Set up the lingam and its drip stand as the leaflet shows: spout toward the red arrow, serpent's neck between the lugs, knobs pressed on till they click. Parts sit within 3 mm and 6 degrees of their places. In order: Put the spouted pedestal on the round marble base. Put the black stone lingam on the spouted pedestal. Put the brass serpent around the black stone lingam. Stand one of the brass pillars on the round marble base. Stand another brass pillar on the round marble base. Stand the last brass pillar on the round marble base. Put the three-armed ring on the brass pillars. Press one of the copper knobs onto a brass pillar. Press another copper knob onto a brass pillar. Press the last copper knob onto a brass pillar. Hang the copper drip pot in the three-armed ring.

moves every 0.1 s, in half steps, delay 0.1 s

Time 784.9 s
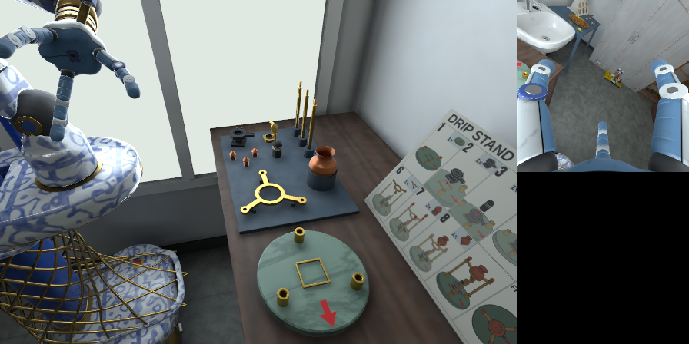C540 R433542343525529408404494472142t500418647i571541647m429541647e340502394

hold
B503498498
B512491491
B523482483
B532474476
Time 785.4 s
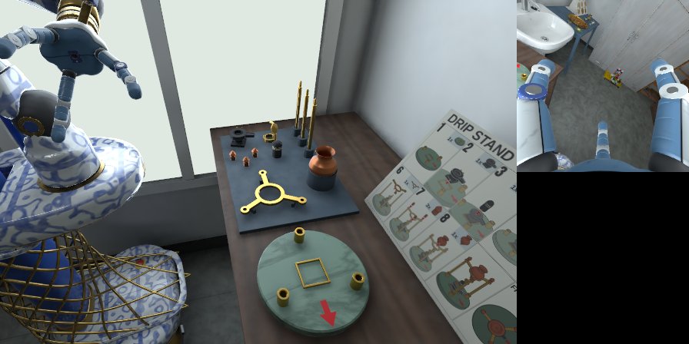C540 R437542340523529407404494474142t500418647i571541647m429541647e346502392

B538469471
B542467468
B541468468
B537470471
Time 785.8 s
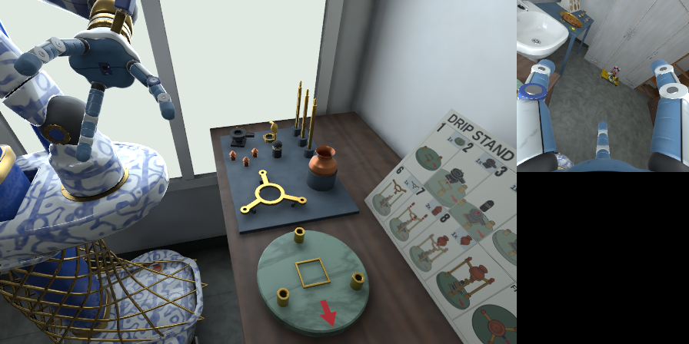C540 R453542326515529405402494483142t500418647i571541647m429541647e366502387

B530476478
B520485485
B509494493
hold
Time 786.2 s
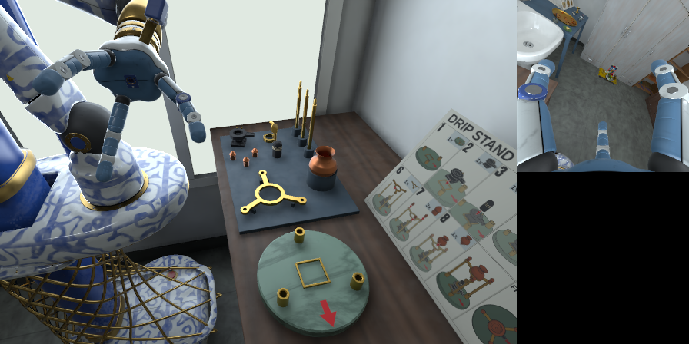C540 R460543318510529405401494488142t500418647i571541647m429541647e375502383

hold
hold
hold
hold
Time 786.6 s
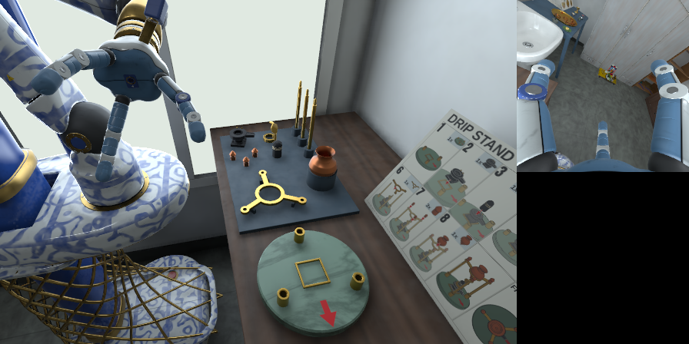C540 R460542318510529405401494488142t500418647i571541647m429541647e376502383

hold
R511500502500496500500
R533502509501486497500
R563504523502474496500
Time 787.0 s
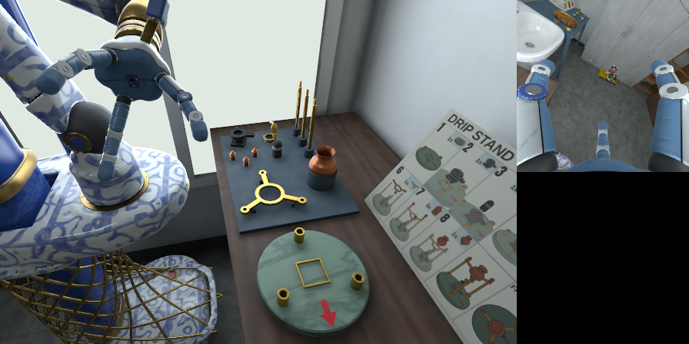C540 R462542318512529405401494485142t500418647i571541647m429541647e376502383

R594504540504460495500e514494478
R622506563506448494500e519492471
R642510593509434492500e525492469
R654514633510420493500e530492470
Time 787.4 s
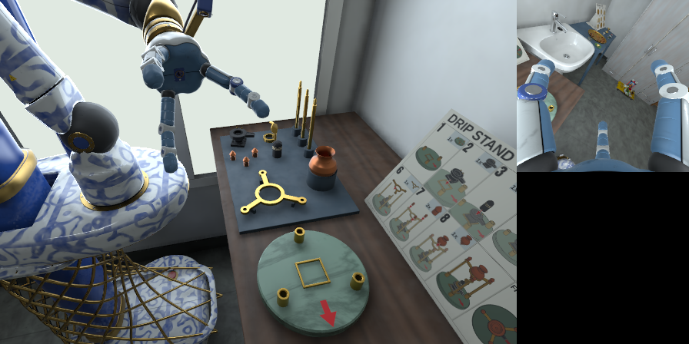C540 R484544328541531414410499457142t500418647i571541647m429541647e380500379

R655516675514408496500e535492469
R640522721516398499500e542492472
R611528763517390503500e547492476
R565534798518384509500e551492483
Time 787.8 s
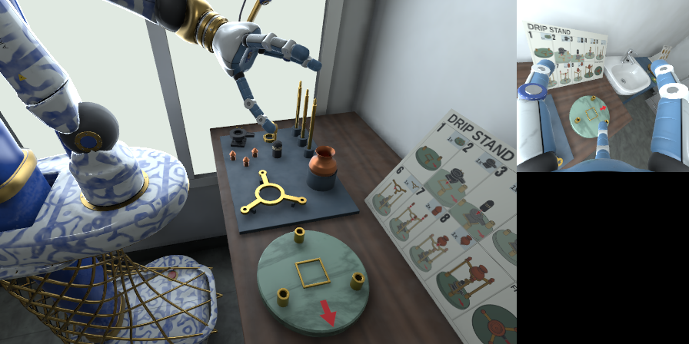C540 R516548368584536460455507411142t500418647i571541647m429541647e389498373

R507540820518378517500e554492491
R443546825517374522500e553492501
R378552807513374530500e552494509
R328552769503376534500e551494519
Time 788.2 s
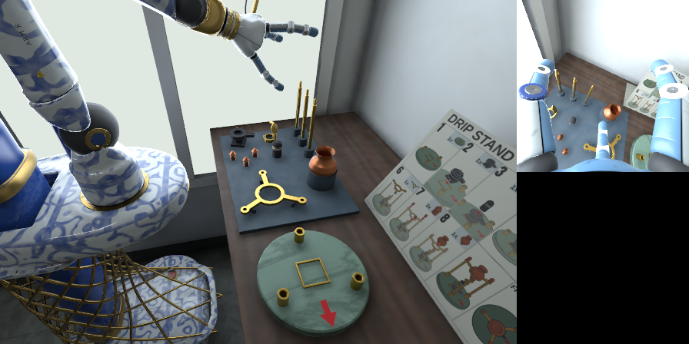C540 R515558436579548538534517408142t500418647i571541647m429541647e401496373

R335532704492382527500e553494532
R391518625474394512500e557496553
R447524557458406502500e554500570
R475536509446420495500
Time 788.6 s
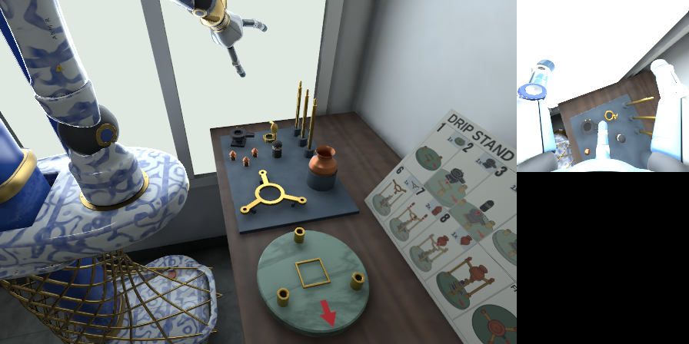C540 R486567475519568571591515461142t500418647i571541647m429541647e415495384

R489538473439432495500
R502534448435446496500e522510577
R512522435435458496500e512512572
R513506433438468493500e504514564
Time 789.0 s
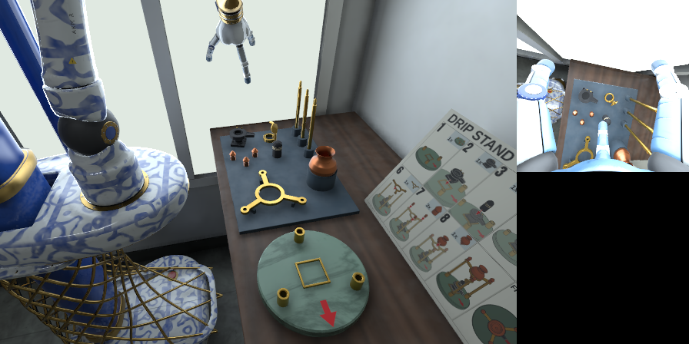C540 R485574465499593538600503496142t500418647i571541647m429541647e420497398

R516494434442478493500e501514555
R515488444452486493500e498512544
R511486459463492496500e499508534
R507488474476496497500e498506523
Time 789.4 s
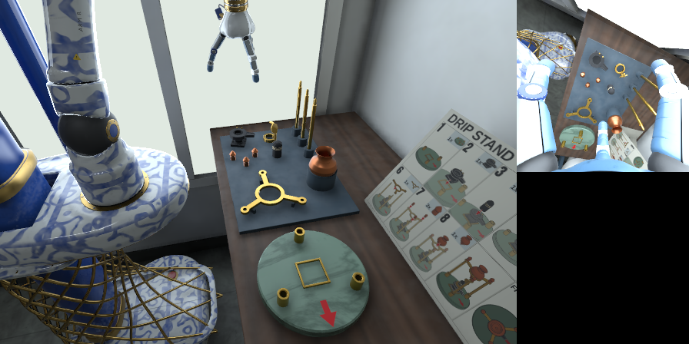C540 R487573454499600508600500507142t500418647i571541647m429541647e420498405

R504494488
hold
hold
hold
hold
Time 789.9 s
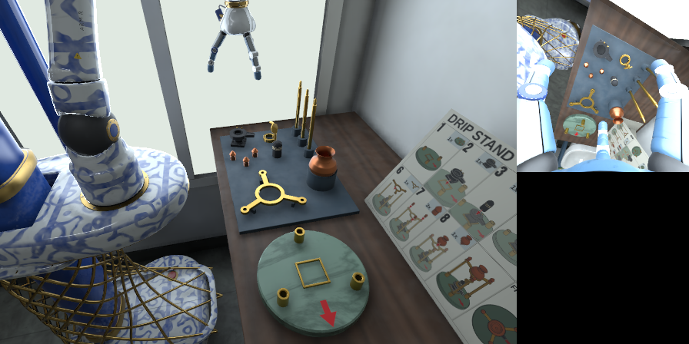C540 R488572451500600500600500508142t500418647i571541647m429541647e419499408

hold
R502498499
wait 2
R498518501t500501500i499499500m501500500
R495538503t500507500i494497500m506497500
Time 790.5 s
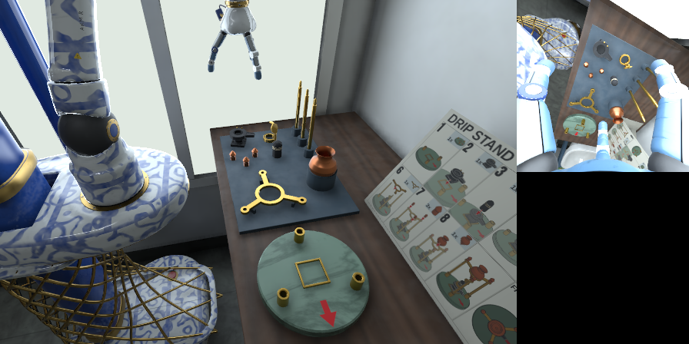C540 R488572451500600500600500508142t500418647i571541647m429541647e420499408

R493560504t500512500i490494500m510494500
R491576508t500511500i490494500m510494500
R489592509500498500500t500509500i491495500m509495500
R489602512t500506500i491495500m509495500
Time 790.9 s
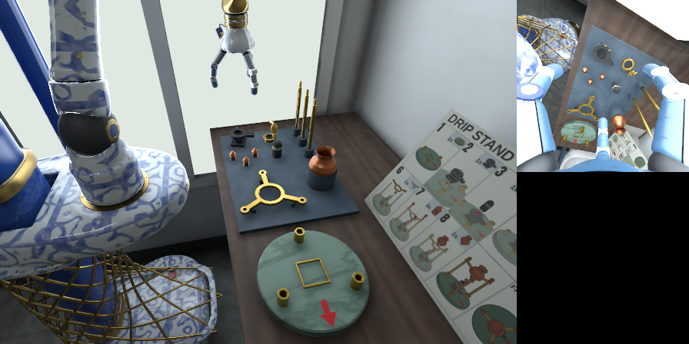C540 R487586452500600500600500508123t500430647i560535647m440535647e420500411

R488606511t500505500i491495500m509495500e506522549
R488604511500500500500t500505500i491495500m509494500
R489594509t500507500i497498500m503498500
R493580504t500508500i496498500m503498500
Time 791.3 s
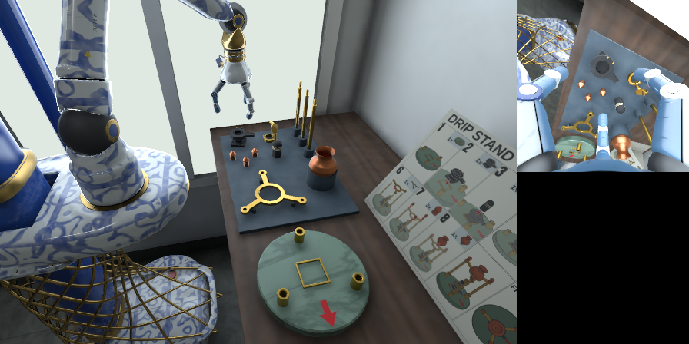C540 R484610455500600499600501509101t500439647i549528647m451528647e422506423

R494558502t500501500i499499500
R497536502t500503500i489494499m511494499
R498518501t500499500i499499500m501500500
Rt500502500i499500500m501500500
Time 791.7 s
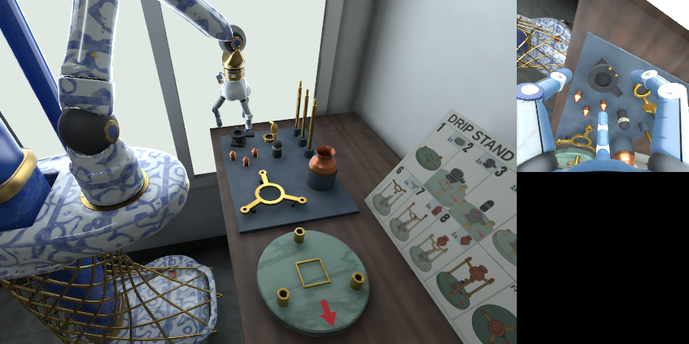C540 R483619456500600499600500509090t500443647i544525647m456525647e424508427

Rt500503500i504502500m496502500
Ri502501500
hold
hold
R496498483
